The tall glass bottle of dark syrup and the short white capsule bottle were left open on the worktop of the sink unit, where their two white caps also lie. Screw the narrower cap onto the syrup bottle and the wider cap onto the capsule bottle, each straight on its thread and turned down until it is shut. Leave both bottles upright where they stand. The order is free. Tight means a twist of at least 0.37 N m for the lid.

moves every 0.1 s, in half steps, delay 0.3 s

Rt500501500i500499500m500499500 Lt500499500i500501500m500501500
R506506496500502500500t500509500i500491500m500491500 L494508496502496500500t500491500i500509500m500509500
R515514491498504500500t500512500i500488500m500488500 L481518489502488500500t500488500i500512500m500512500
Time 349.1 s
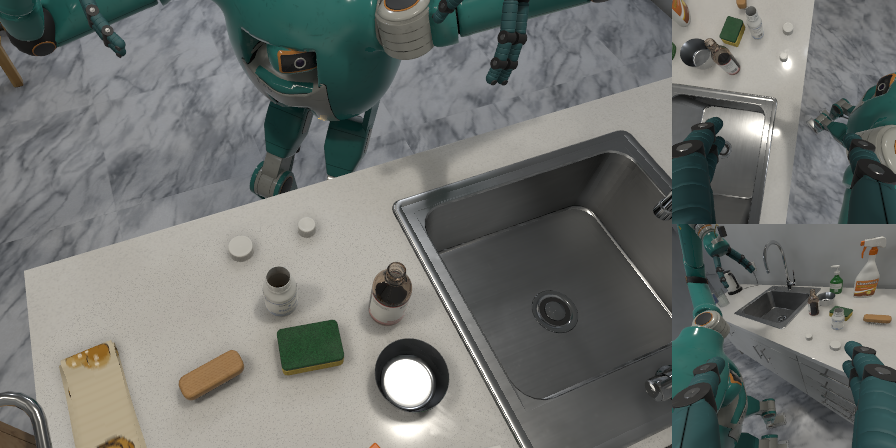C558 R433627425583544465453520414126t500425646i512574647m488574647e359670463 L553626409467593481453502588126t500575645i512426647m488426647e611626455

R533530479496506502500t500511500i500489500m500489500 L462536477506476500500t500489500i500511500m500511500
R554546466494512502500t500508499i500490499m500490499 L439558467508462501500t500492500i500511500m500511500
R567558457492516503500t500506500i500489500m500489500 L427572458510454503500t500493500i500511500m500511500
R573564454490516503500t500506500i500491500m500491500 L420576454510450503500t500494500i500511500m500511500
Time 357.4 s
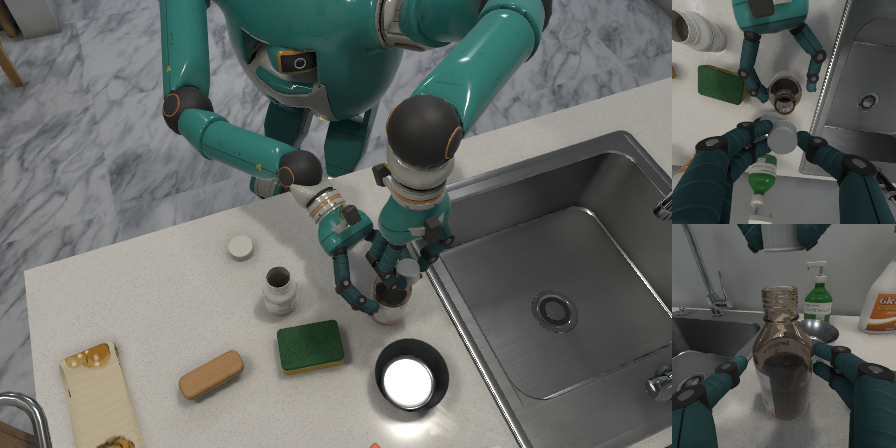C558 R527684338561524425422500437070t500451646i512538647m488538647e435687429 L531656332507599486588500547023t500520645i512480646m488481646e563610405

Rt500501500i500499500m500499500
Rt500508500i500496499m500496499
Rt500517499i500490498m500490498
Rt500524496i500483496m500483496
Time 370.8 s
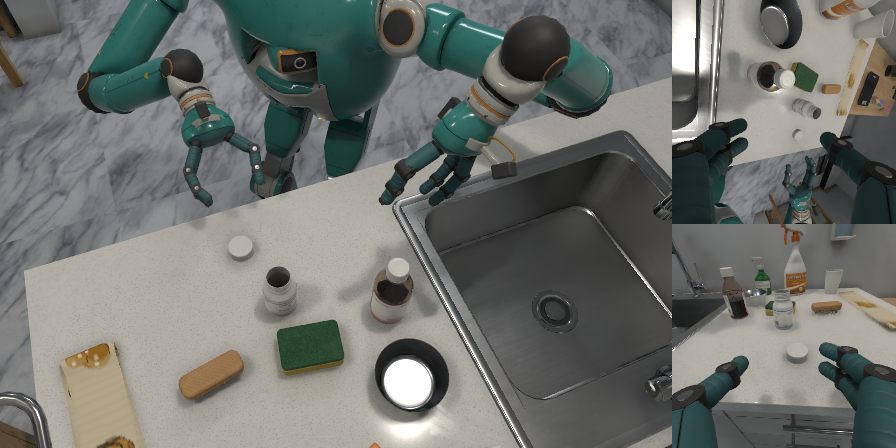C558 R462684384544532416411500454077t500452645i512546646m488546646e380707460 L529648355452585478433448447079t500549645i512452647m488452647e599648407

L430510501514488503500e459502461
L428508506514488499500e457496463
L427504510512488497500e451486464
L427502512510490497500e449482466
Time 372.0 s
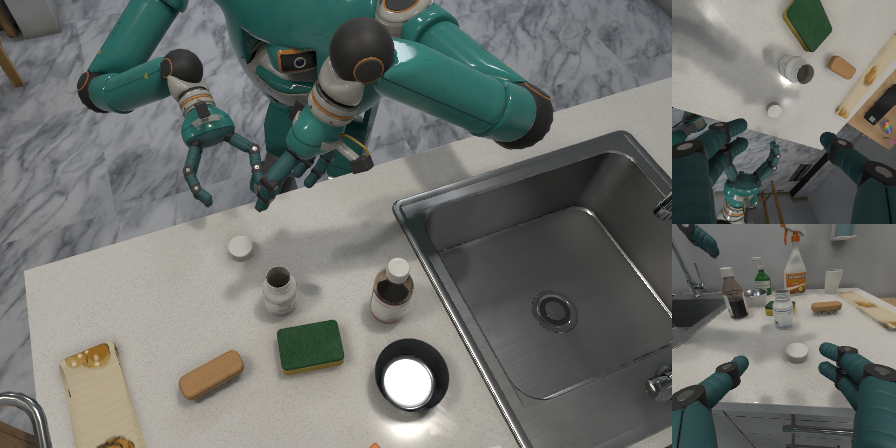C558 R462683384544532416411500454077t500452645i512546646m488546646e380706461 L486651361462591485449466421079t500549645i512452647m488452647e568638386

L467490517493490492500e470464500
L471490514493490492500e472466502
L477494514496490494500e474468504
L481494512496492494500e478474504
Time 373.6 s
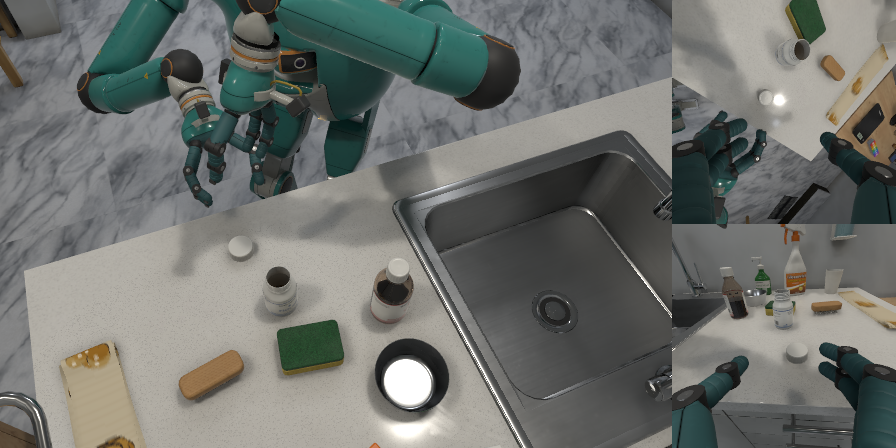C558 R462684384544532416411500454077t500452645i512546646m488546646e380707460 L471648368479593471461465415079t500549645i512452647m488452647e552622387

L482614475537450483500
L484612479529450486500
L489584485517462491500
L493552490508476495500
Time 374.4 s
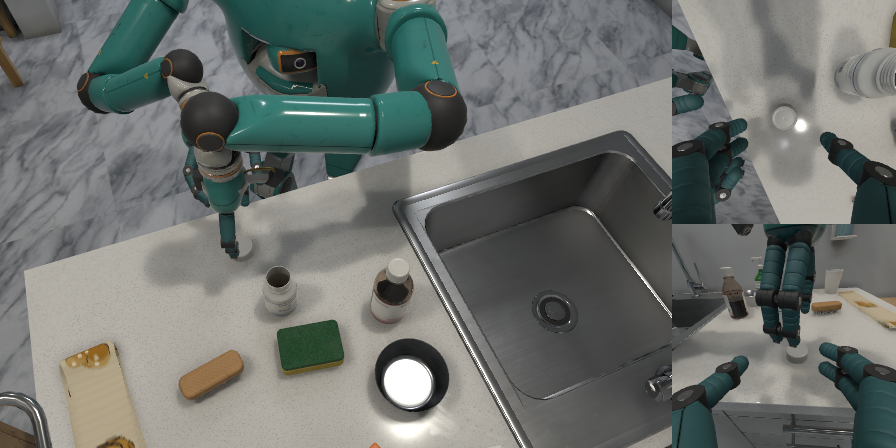C558 R462684384544532416411500454077t500452645i512546646m488546646e380707460 L466682362500600500508500400079t500549645i512452647m488452647e538636380

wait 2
L500508500t500494500i500505500m500505500
L500518502
L502534502i500505500m500505500
L502546500t500495500i500505500m500505500
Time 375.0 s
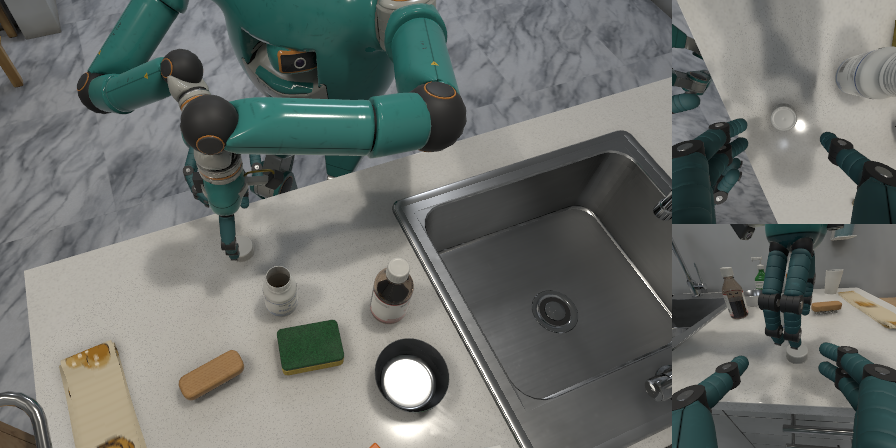C558 R462684384544532416411500454077t500452645i512546646m488546646e380707460 L466682362500600500508500400078t500548645i512453647m488453647e538636380

L502552500t500495500i500505500m500505500e510516497
L502550502i500505500m500505500
L502536502t500495500i500505500m500505500
L500524502t500495500i500505500m500505500
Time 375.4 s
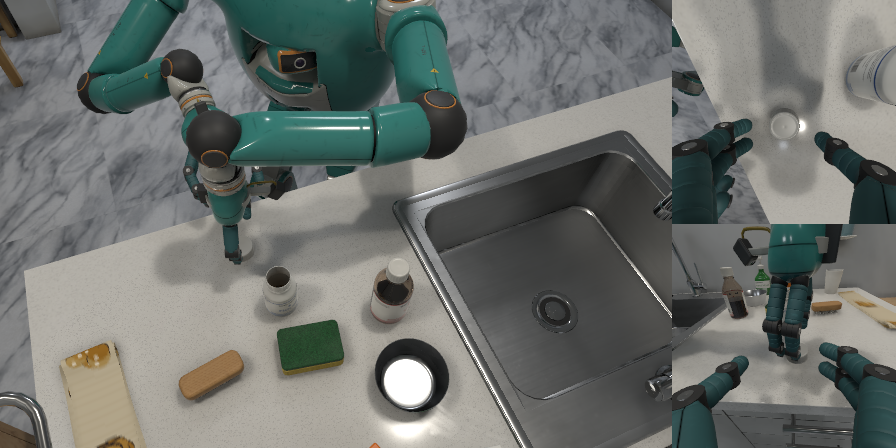C558 R462684384544532416411500454077t500452645i512546646m488546646e380707460 L467692362500600500508500400064t500541645i512459647m488459647e539639379

L500512500t500495500i500505500m500505500
Lt500495500i500505500m500505500
Lt500495500i500505500m500505500
Lt500495500i500505500m500505500
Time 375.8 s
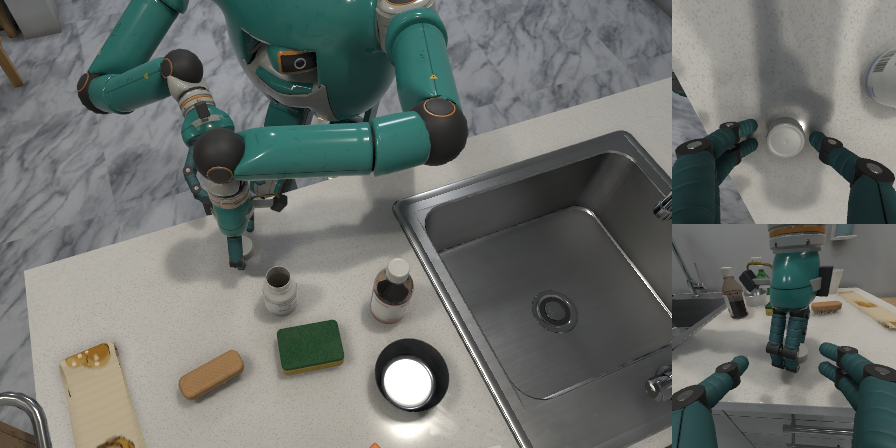C558 R462684384544532416411500454077t500452645i512546646m488546646e380707460 L467698363500600500508500400053t500535645i512465647m488465647e540642379

Lt500495500i500505500m500505500
Lt500495500i500505500m500505500
Lt500495500i500505500m500505500
Lt500501500i500505500m500501500
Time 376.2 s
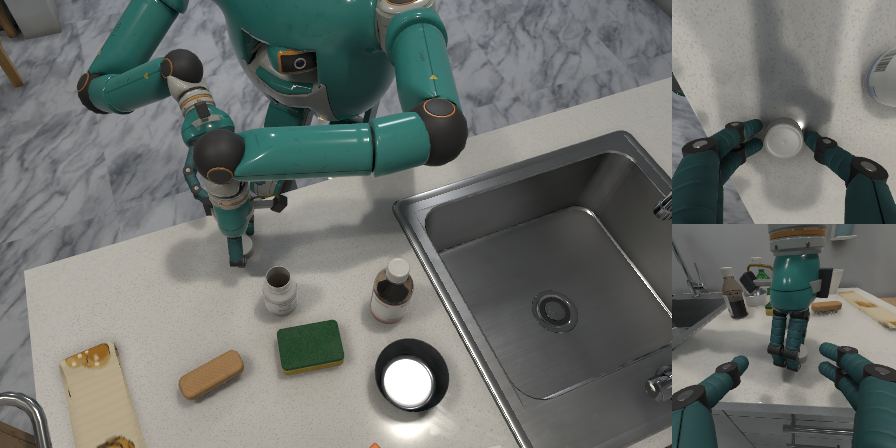C558 R462684384544532416411500454077t500452645i512546646m488546646e380707460 L467698363500600500508500400042t500529645i512470647m488470647e540642379

Lt500501500i500505500
Lt500491497i500506498m500507498
Lt500481494i500511496m500514496
L502498498500498500500t500481494
L504484494500490500500i500511497
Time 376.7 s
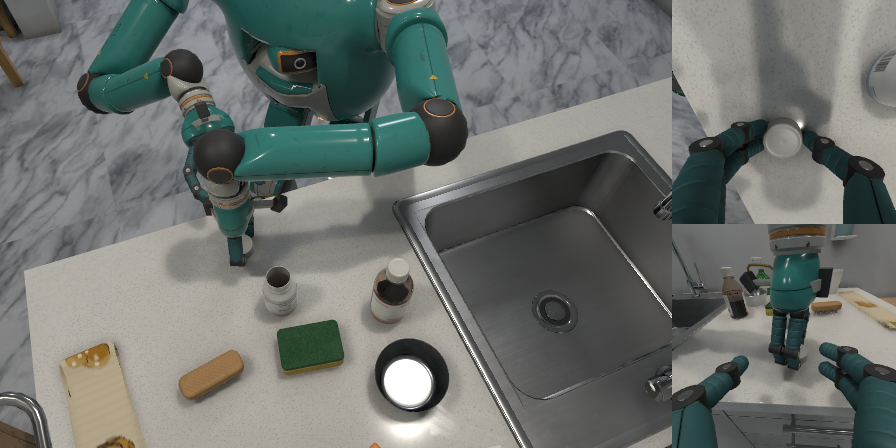C558 R462684384544532416411500454077t500452645i512546646m488546646e380707460 L467698363500600500508500400038t500529646i512475647m488472647e540642379

R502500498 L507466487498480500500
R507504485 L516436475496464500500
R517508467498500498500 L523412462494448500500
R533514437496500498500 L530400450492430503500
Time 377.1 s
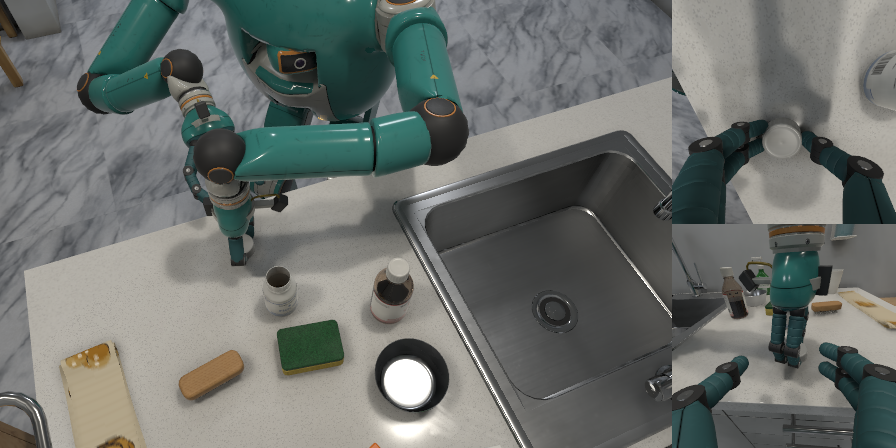C558 R462684384544532416411500454077t500452645i512546646m488546646e380707460 L467695362500600500513500401035t500526645i512475646m488473646e540640379

R546520414494500498500e551506462 L535408439492414503500t500483494i500512496m500514496
R551522402494500496500e557500459 L541428433490404505500t500481494i500513496m500515496
R551522402494502496500e561498459 L543452431489400509500t500479493i500515496m500517495
R549520408494500498500e559494459 L543476431489402511500t500477492i500517495m500519495
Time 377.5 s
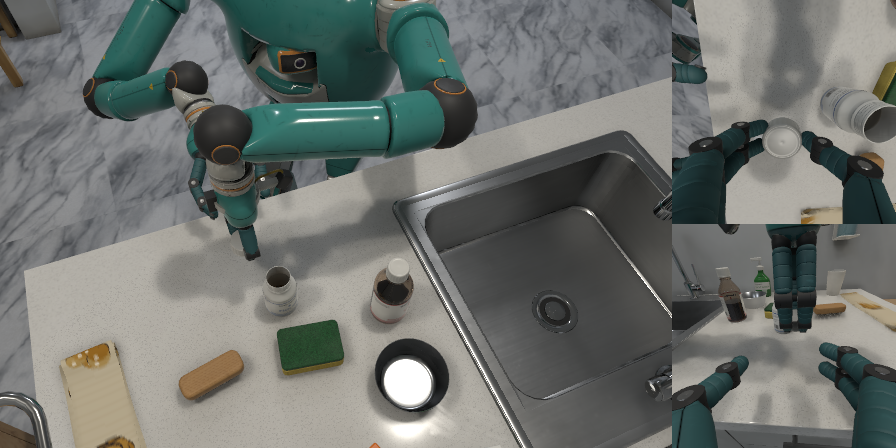C558 R467686374544530415411500454077t500452645i512546646m488546646e388708454 L473676353500600495555496416035t500526645i512475646m488473646e542631382

R544518416494500498500e555492462 L539496435491408511500
R537514427e550486466 L528502452493432509500m500519494
R531510437e544484471 L518502471494458504500
R523506456e532486477 L509502485496478502500
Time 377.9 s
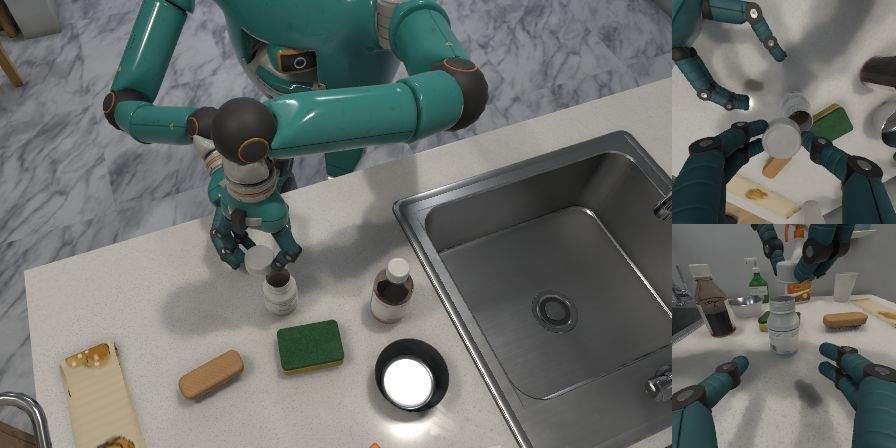C558 R478690353544526414411500454077t500452645i512546646m488546646e401706445 L483667338500599488597497476034t500525645i512475646m488473646e544628383

R514506475e519492486 L502502496
R505500488
R502500496
hold
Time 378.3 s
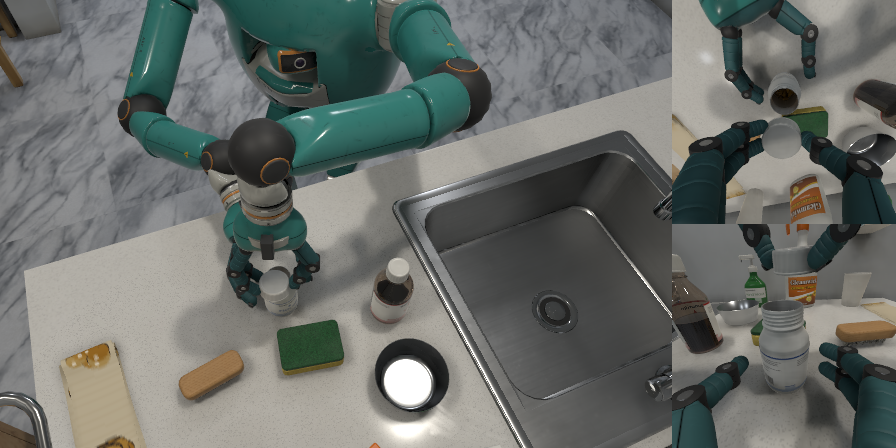C558 R484692341544525414411500454077t500452645i512546646m488546646e408703440 L486668332501599485600500505034t500525645i512475646m488473646e545628383

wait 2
R498498498t500506500i500495500m500495500
hold
R498498498i500495500m500495500
Rt500505500i500495500m500495500
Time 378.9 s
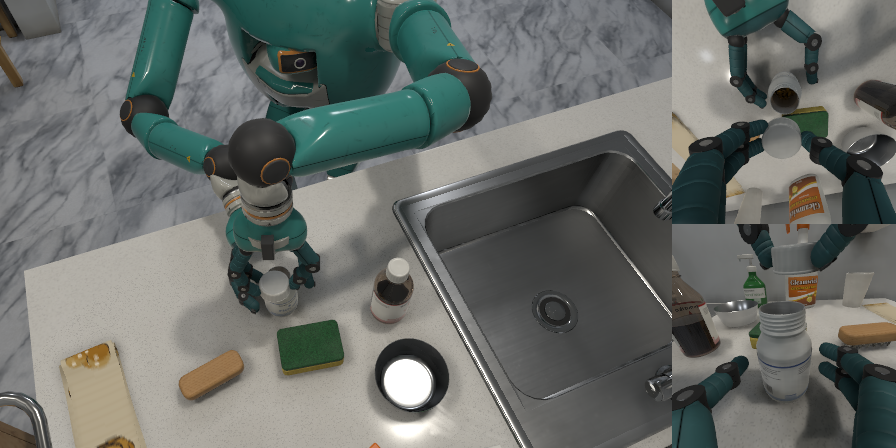C558 R485692340544524414411500454077t500452645i512546646m488546646e408703440 L486668332501599484600500505034t500525645i512475646m488473646e545628383

Rt500505500i500495500m500495500
Rt500505500i500495500m500495500
Rt500505500i500495500m500495500
Rt500505500i500495500m500495500
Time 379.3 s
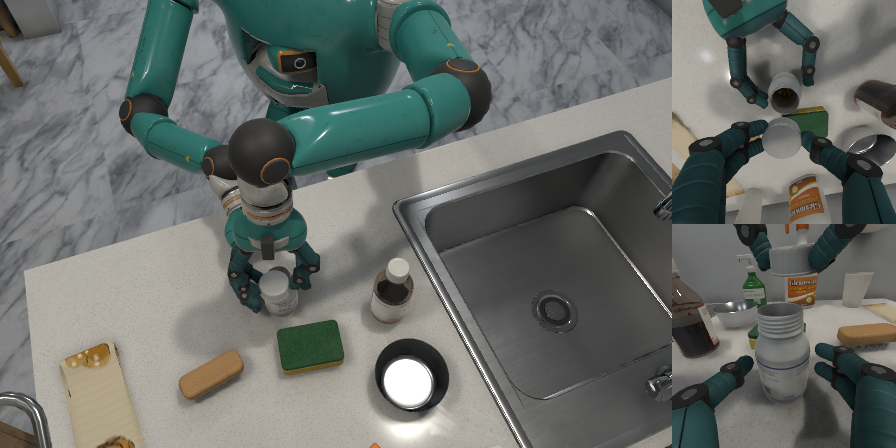C558 R485692340544524414411500454064t500459645i512540647m488540646e408703440 L486668332501599484600500505034t500525645i512475646m488473646e545628383

Rt500505500i500495500m500495500
Rt500505500i500495500m500495500
Rt500505500i500495500m500495500
Rt500501500i500499500m500500501
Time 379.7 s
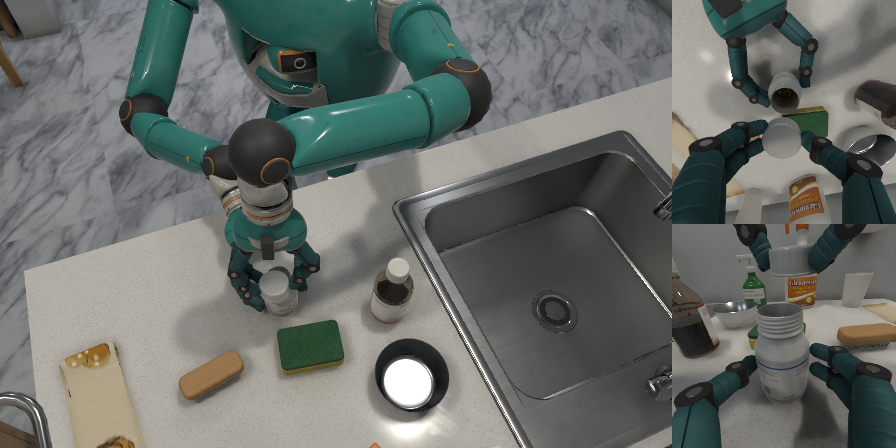C558 R485692340544524414411500454052t500465645i512534647m488534646e408703440 L486668332501599484600500505034t500525645i512475646m488473646e545628383

Rt500509498i500494499m500494499
Rt500518495i500487497m500487497
Rt500525492i500481495m500481495
Rt500523492
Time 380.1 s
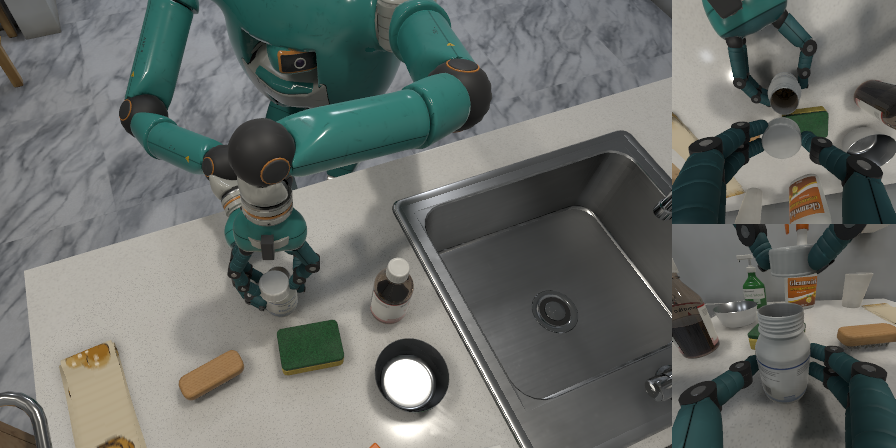C558 R485692340544524414411500454047t500468646i512532647m488532647e408703440 L486668332501599484600500505034t500525645i512475646m488473646e545628383

Rt500524492i500480495m500480495
hold
hold
L499500510
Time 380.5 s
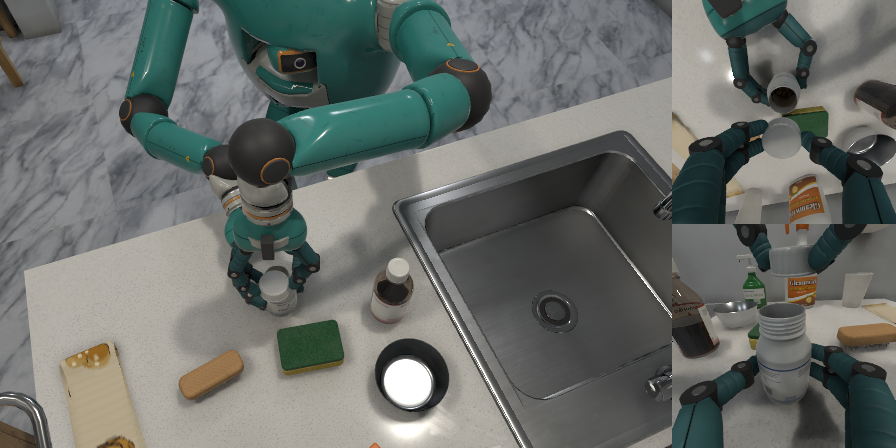C558 R485692340544524414411500454044t500470645i512531646m488531646e408703440 L486668332501599484600500505034t500525645i512475646m488473646e545628383

L500502522
L501508534
L499514538
R500500500 L498516530
L499516518
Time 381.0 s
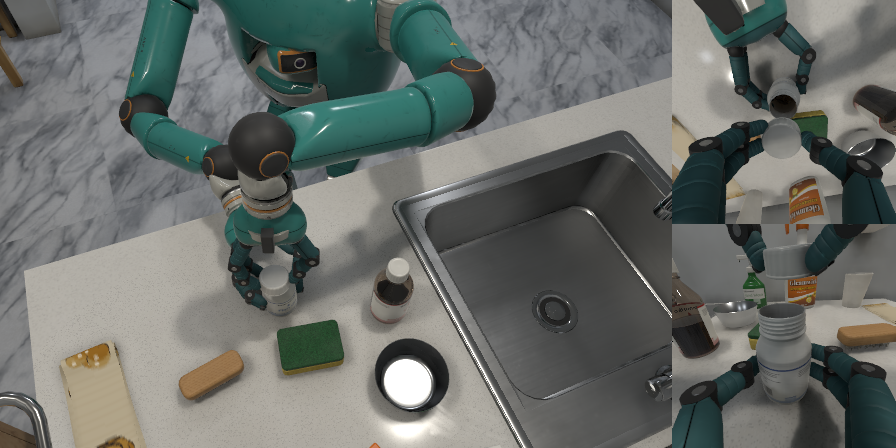C558 R485692340544524414411500454044t500470645i512531646m488531646e408703440 L486668336501599484600500504034t500525645i512475646m488473646e548628383

L499514510
L500512504
L500512500
L500510498
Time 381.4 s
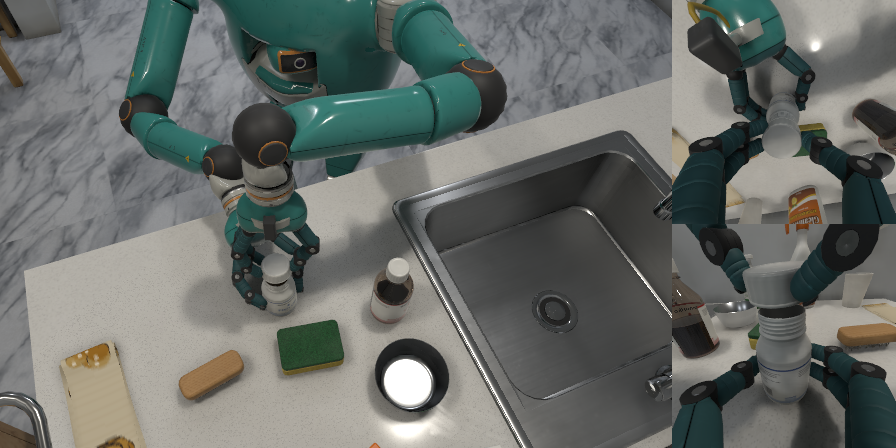C558 R485692340544524414411500454044t500470645i512531646m488531646e408703440 L485672341501599484600500504034t500525645i512475646m488473646e550629383

L500506496
L501502492502500500500
L501502492508500501500
L500502494514500501500
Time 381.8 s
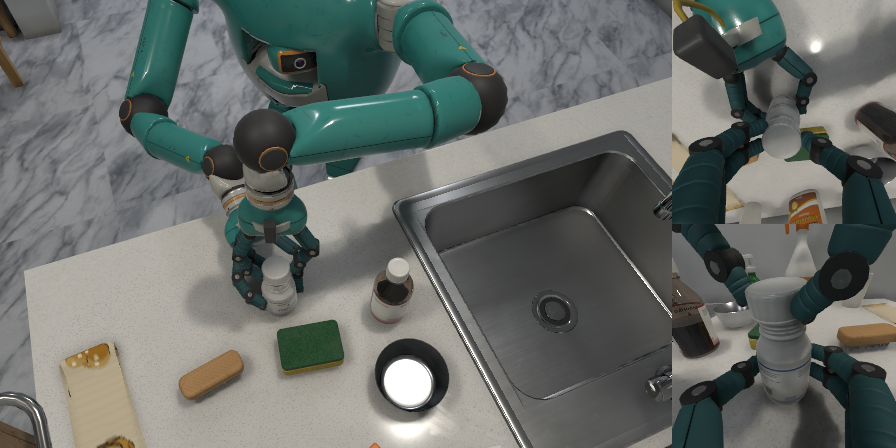C558 R485692340544524414411500454044t500470645i512531646m488531646e408703440 L485674341501599484600500505034t500525645i512475646m488473646e551630383

L500502496516500501500
L500504496514500501500
L500506498512500501500
L500504500508500499500
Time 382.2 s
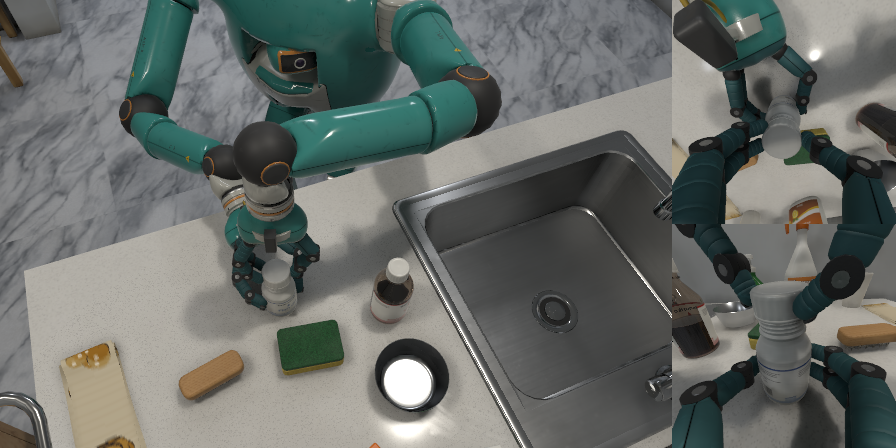C558 R485692340544524414411500454044t500470645i512531646m488531646e408703440 L486674339500600493600500505034t500525645i512475646m488473646e548631382

L500502500504500500500
hold
hold
hold
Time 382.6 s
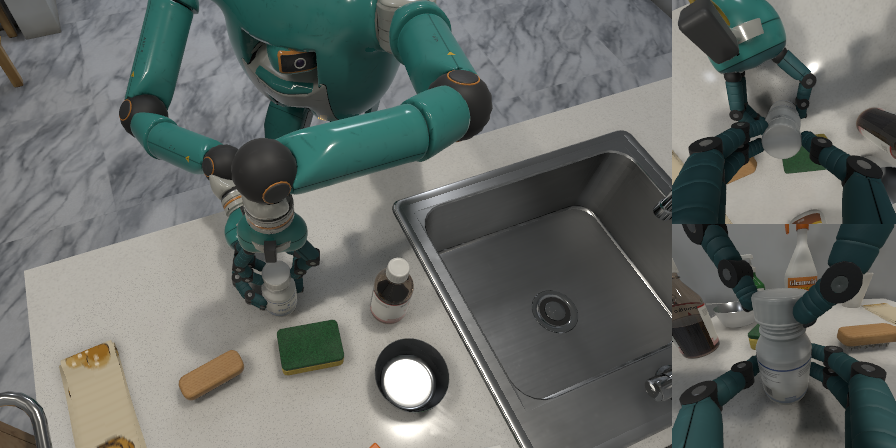C558 R485692340544524414411500454044t500470645i512531646m488531646e408703440 L486675339500600500600500504034t500525645i512475646m488473646e546632382

L500504500
L500508500
L500510500
L500508500500504500500
L500504500500526500500
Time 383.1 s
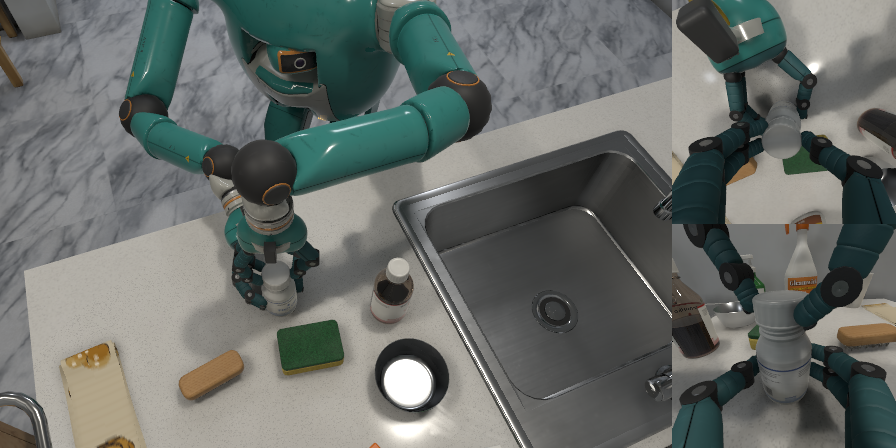C558 R485692340544524414411500454044t500470645i512531646m488531646e408703440 L485676339500600500600500505034t500525645i512475646m488473646e546632382

L500504498500552498500
L500504498500578498500
L500504498500600500500
L500504498502610500500
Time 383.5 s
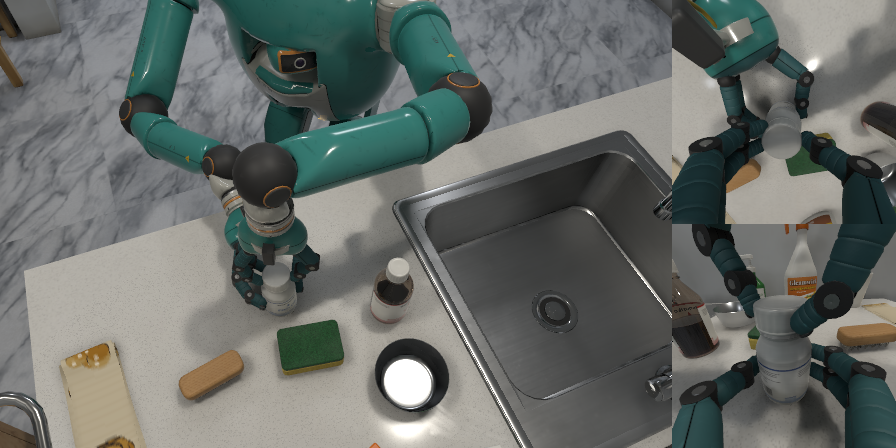C558 R484692340544524414411500455044t500470645i512531646m488531646e408703440 L486677339500600499599500485034t500525645i512475646m488473646e546633381

L500504498500610498500e496502498
L498504498500610500500
L498504498500612500500
L498504498500610500500
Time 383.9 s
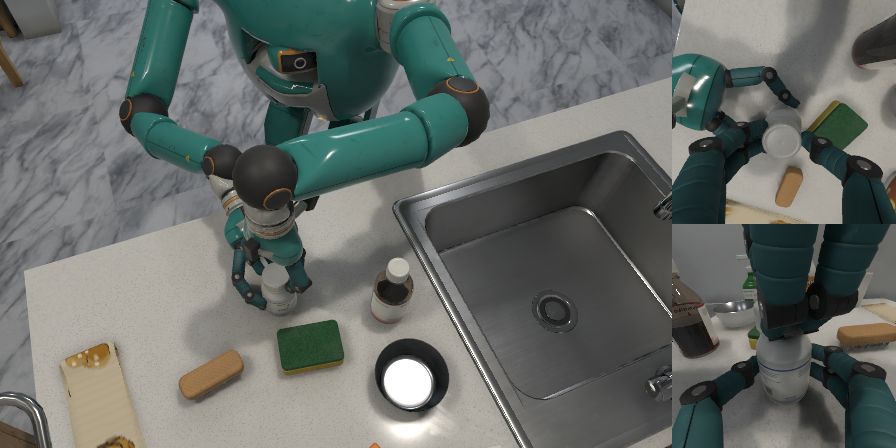C558 R484692340544525414411500455044t500470645i512531646m488531646e408703440 L486677339500600500560500420034t500525645i512475646m488473646e545634381

L498504500500610498500
L498504500500610498500
L496504500500610500500
L496504500500610500500
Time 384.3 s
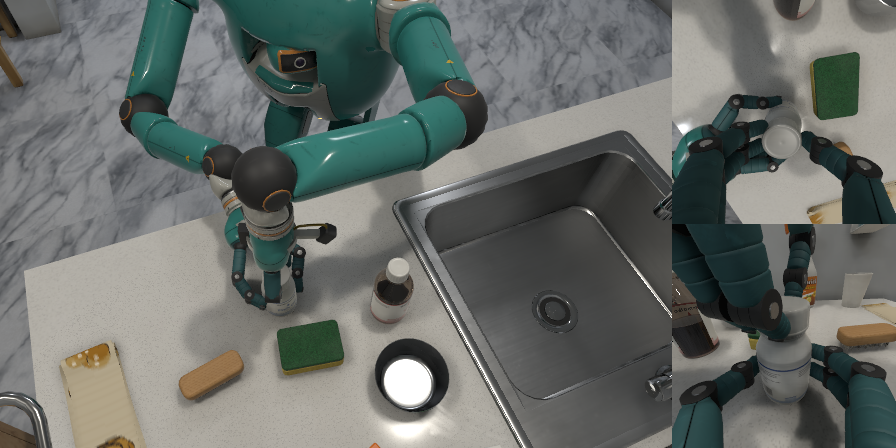C558 R485692340544524414411500455044t500470645i512531646m488531646e408703440 L485677339500600500482500402034t500525645i512475646m488473646e545635381

L498504500500612500500
L498504502500610500500e502500500
L498504502500610500500
L498502502500610500500
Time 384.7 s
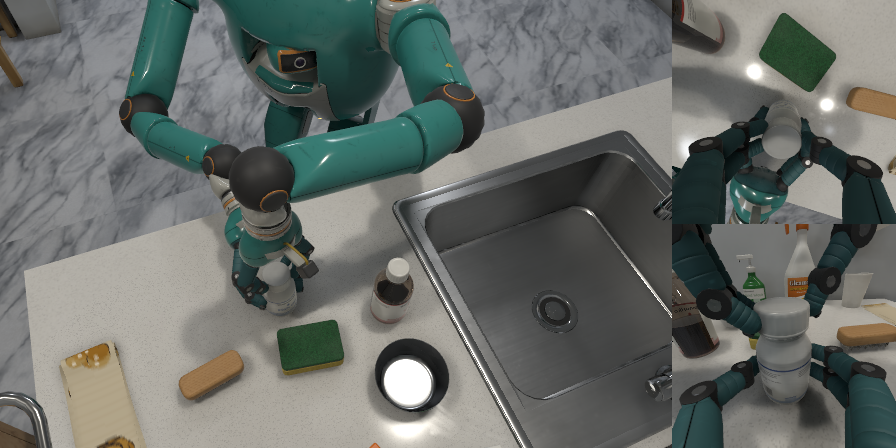C558 R485692340544524414411500454044t500470645i512531646m488531646e408703440 L485677339500600500415500447034t500525645i512475646m488473646e544637380

L498502502500612500500
L498504502500610500500
L498502504500610500500
L500502504500610500500
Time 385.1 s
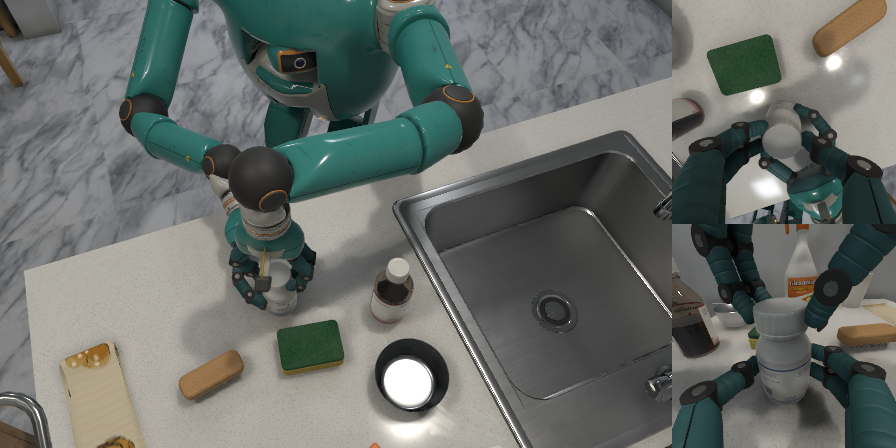C558 R485692340544524414411500454044t500470645i512531646m488531646e408703440 L485677339500600500404500527034t500525645i512475646m488473646e544637380

L500502502500606500500
L500502502500592500500
L500502502500576500500
L502502502500558500500
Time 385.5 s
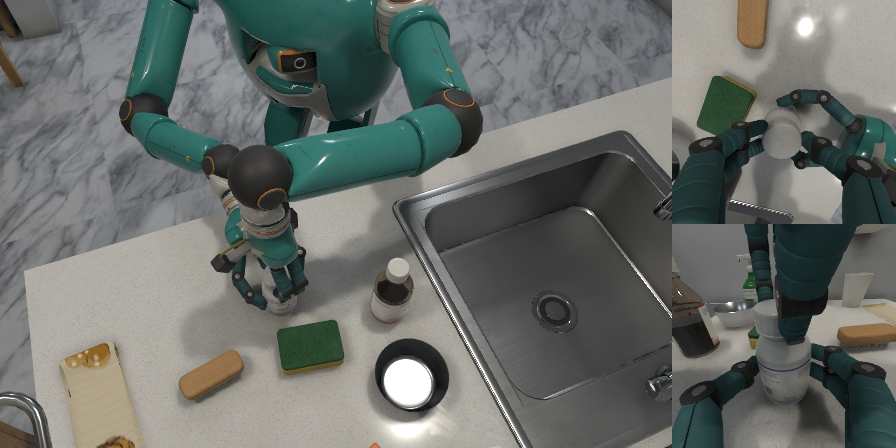C558 R485692340544525414411500454044t500470645i512531646m488531646e408703440 L485677339500600500454500589034t500525645i512475646m488473646e544639380

L502502500500544500500
L500502500502532500500
L500502500502524500500
Ri500483496m500482496 L500502500500514500500
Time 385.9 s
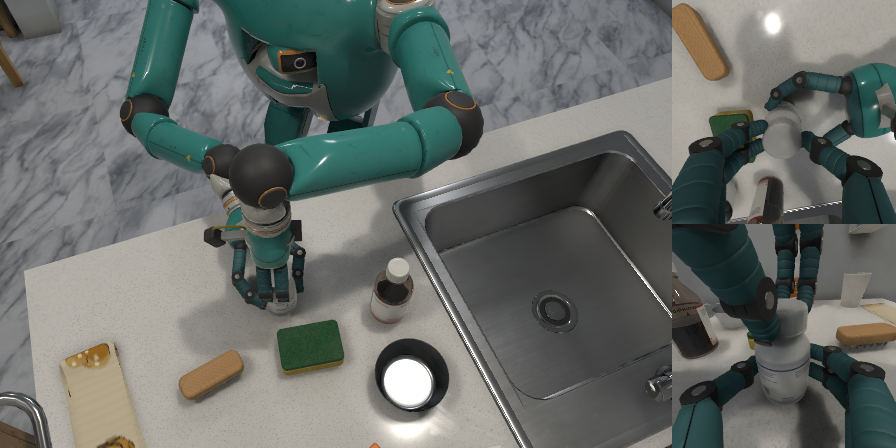C558 R484692340543525413410500455044t500469645i512529646m488530646e409703440 L485678339500600499497501600034t500525645i512475646m488474646e545639380

hold
hold
Rt500513497i500492499m500491499 Lt500489497i500509498m500510498
Rt500499500i500499500m500499500 Lt500501500i500501500m500501500
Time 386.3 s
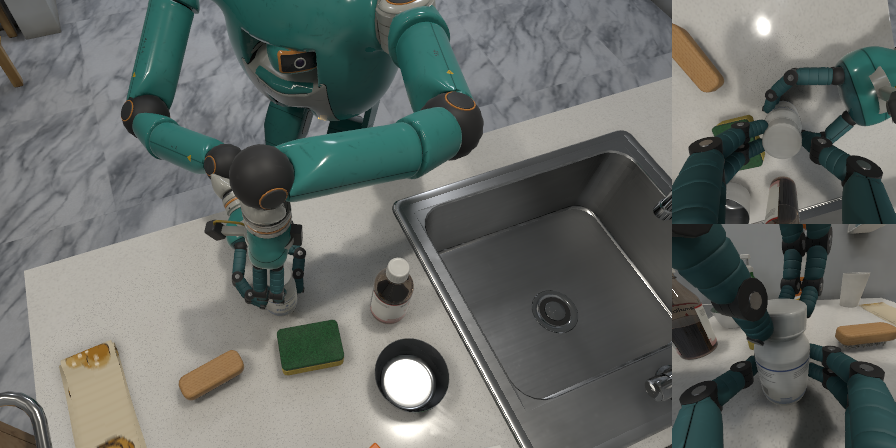C558 R484692340543525413410500456044t500468646i512529646m488530645e409703440 L485678340500600500506500600034t500525645i512475646m488474646e545639380

Rt500499500i500501500m500501500 Lt500501500i500499500m500499500
Rt500497500i500503500m500502500 Lt500502500i500497500m500497500
Rt500497500i500504500m500503500 Lt500502500i500495500m500496500
Rt500492500i500509500m500508500 Lt500507500i500491500m500492500
Rt500485500i500516500m500516501 Lt500517500i500484500m500484500
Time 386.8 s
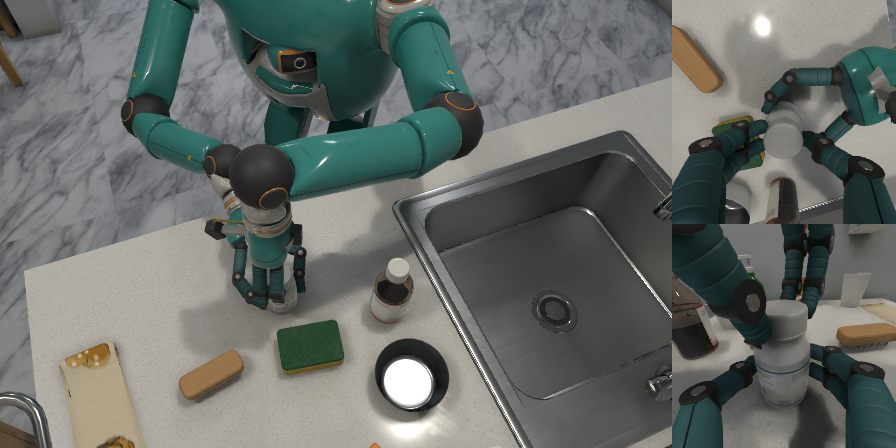C558 R485692340544524413411500455047t500466646i512530646m488531646e408703440 L485678340500600500507500600038t500528645i512474646m488473646e545639380

Rt500480500i500522500m500521501 Lt500519500i500482500m500483500
Ri500517500
hold
Lt500502500
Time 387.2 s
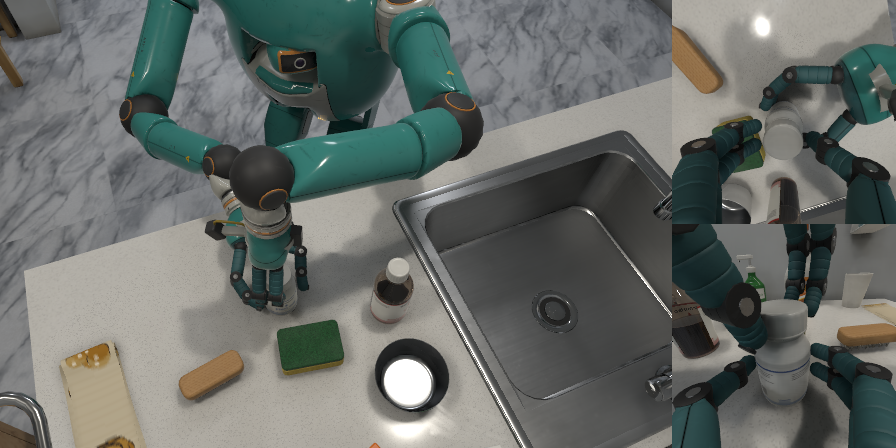C558 R485692340544524414411500454070t500455646i512542647m488543647e408703440 L485678339500600500507500600060t500539645i512462647m488461647e545640380

hold
hold
hold
hold
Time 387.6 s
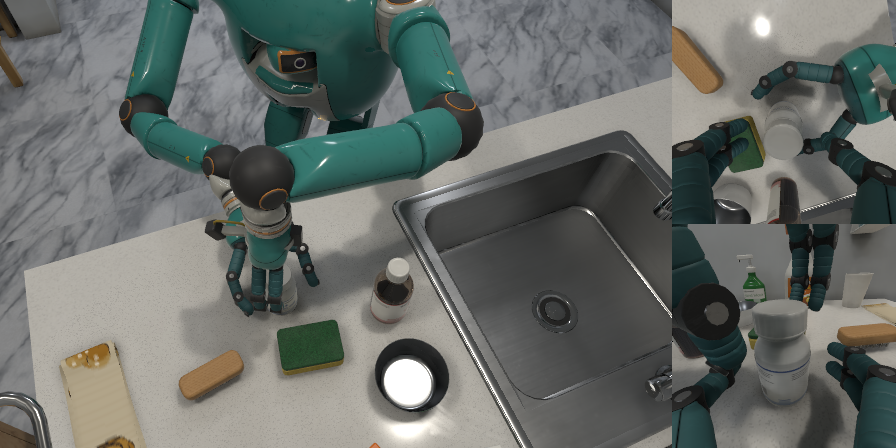C558 R485692340544524414411500454094t500444646i512555647m488555647e408703440 L485678339500600500507500600080t500549645i512452646m488453646e545640380

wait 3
R496498506 L500490502
R493494515 L500474502500496500500
R484486531 L503448508496484502500e507460510
R474480552e485500511 L507422517488468507500e525440518
R465472565e454514526 L512414531481452514500e550446524
R462476573e448516528 L519432543473440520500
